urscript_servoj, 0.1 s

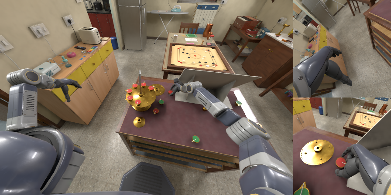R joints 21 64 -77 51 65 -38 36, 694 -61 860, 0 45 -89, 100 0 0, 34, tips 15 13 124, 15 80 125, 6 43 74, -10 40 66, -21 39 60. L joints 88 60 -52 84 63 -83 -18, 430 557 983, 0 0 -100, -100 -9 0, 96, tips 15 12 123, 21 -106 124, 4 -106 125, -13 -107 122, -28 -104 102. Torso joints 582. Base. Head 12 49. Camera 110 18 1439, 63 14 -76, 21 -98 0
servoj([0.3738, 1.1195, -1.3516, 0.8854, 1.1407, -0.6631, 0.6249]) # right
rq_move(166) # right
set_thumb([0.015, 0.013, 0.124]) # right
set_index([0.015, 0.080, 0.125]) # right
set_middle([0.006, 0.043, 0.074]) # right
set_ring([-0.010, 0.040, 0.066]) # right
set_little([-0.021, 0.039, 0.060]) # right
servoj([1.5418, 1.0404, -0.9109, 1.4591, 1.0995, -1.4444, -0.3178]) # left
rq_move(0) # left
set_thumb([0.015, 0.012, 0.123]) # left
set_index([0.021, -0.106, 0.124]) # left
set_middle([0.004, -0.106, 0.125]) # left
set_ring([-0.013, -0.107, 0.122]) # left
set_little([-0.028, -0.104, 0.102]) # left
set_torso([0.582])
set_base([0.000, 0.000, 0.0000])
set_head([0.2105, 0.8615])

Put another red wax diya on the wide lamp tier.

servoj([0.3717, 1.1191, -1.3513, 0.8836, 1.1391, -0.6613, 0.6260]) # right
rq_move(174) # right
set_thumb([0.015, 0.017, 0.124]) # right
set_index([0.015, 0.076, 0.125]) # right
set_middle([0.007, 0.043, 0.074]) # right
set_base([0.000, 0.000, 0.0001])
